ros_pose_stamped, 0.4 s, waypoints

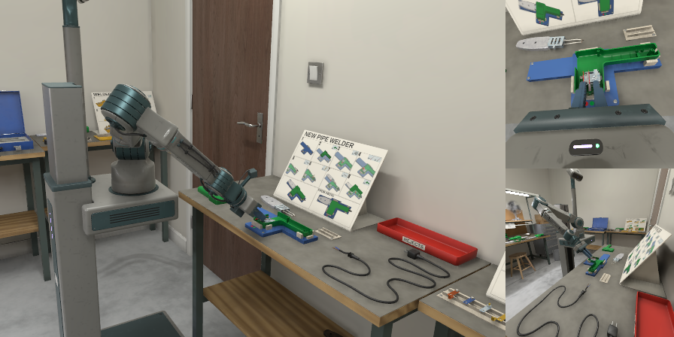R 381 -303 50, 75 9 -66, 5 -100 -8, 13. Base. Camera -381 -1398 575, 53 80 -26, 84 -54 4
pose: {position: {x: 0.3805, y: -0.3029, z: 0.0498}, orientation: {x: -0.910, y: -0.006, z: -0.412, w: 0.045}}
gripper: {position: 0.0130}
base: {forward: 0.0000, left: 0.0000, turn_left: 0.000}

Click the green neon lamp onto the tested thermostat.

pose: {position: {x: 0.3805, y: -0.3027, z: 0.0517}, orientation: {x: -0.910, y: -0.004, z: -0.412, w: 0.042}}
gripper: {position: 0.0099}
base: {forward: -0.0001, left: 0.0000, turn_left: -0.001}
